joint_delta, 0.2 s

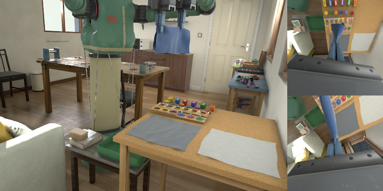R joints 103 27 -102 79 -78 86 -60, 921 -101 1173, 0 0 -100, 94 34 0, 3. L joints 96 27 -87 86 94 -96 -11, 868 46 1195, 0 0 -100, 94 34 0, 2. Torso joints 758. Base. Camera 1707 -587 1151, -84 46 -28, 46 89 5

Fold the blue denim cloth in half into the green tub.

R498526493562491485597497 L487513499532491509454498 B500500500
